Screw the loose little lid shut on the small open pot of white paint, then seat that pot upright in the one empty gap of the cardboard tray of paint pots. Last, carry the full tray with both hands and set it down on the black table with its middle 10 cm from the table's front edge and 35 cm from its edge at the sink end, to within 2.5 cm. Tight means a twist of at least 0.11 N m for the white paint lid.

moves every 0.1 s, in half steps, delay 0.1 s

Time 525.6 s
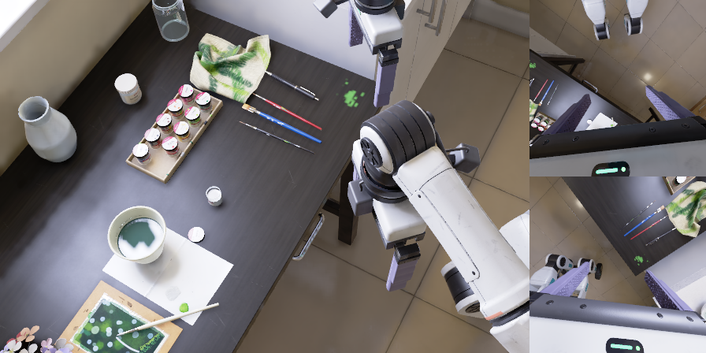C560 R530728424500600500475500597128e589647469 L526711337500600500525500403128e568661278

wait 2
R497498503499500501500
R492498506497502503500
R488496510494504503500
R483496515492504506500
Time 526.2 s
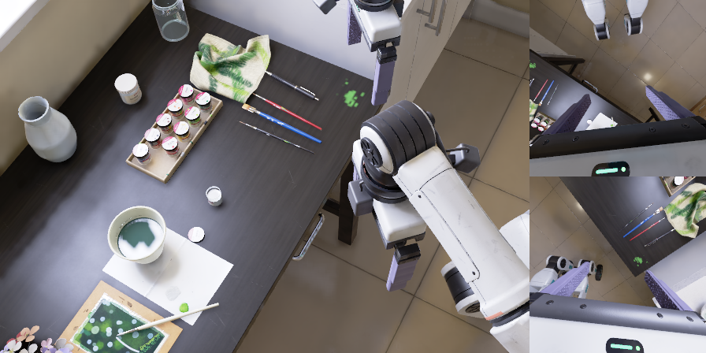C560 R529728425499600498476501597128e590648470 L526711337500600500525500403128e568661278

R481494518490506507500
R478494521488506507500
R474496525486506509500
R471500525485506510500e516544526
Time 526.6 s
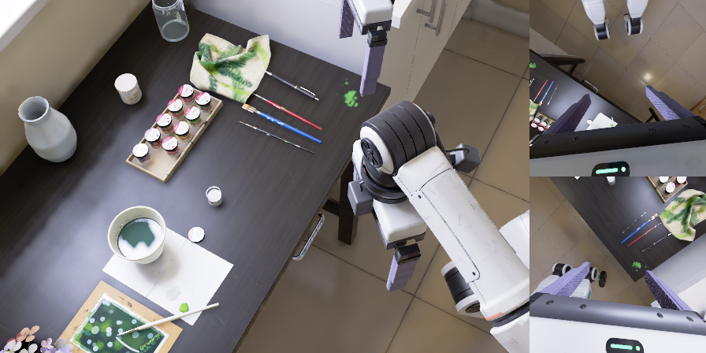C560 R524727429493599489480509598128e593654474 L526711337500600500525500403128e568661278

R470502524485506510500e512550525
R465504522483506509500e508554524
R462506520482504510500e504558523
R461512513482500510500e498562520
